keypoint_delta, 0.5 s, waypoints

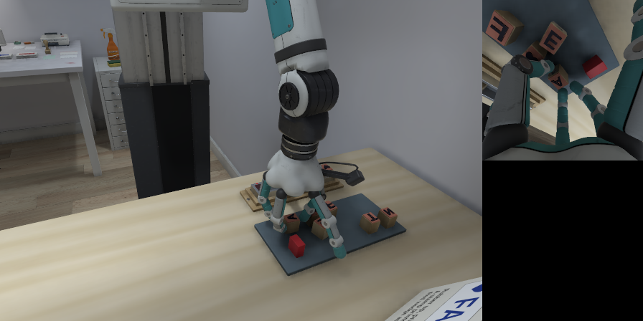R 104 403 449, 0 100 0, -94 0 -35, 35, tips 0 -35 147, 111 -36 130, 12 17 147, -12 17 147, -111 -36 130. Camera 441, 2 52 85, 100 -4 0

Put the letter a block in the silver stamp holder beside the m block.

R500501501491500496508500503t500506500i500500500m498496500r502497500l500500500
